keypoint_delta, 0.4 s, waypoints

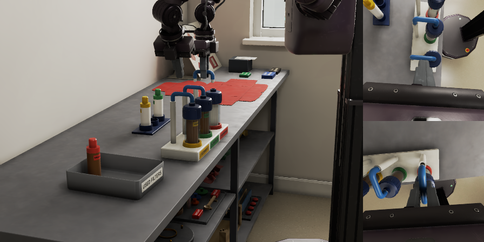R 75 360 1865, 0 100 -1, 37 1 93, 11. L -9 314 1652, 16 91 39, 93 0 -36, 0. Base. Camera 582, 0 27 96, 100 1 0

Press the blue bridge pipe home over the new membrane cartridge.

R502514497504501513497500493 L500500500
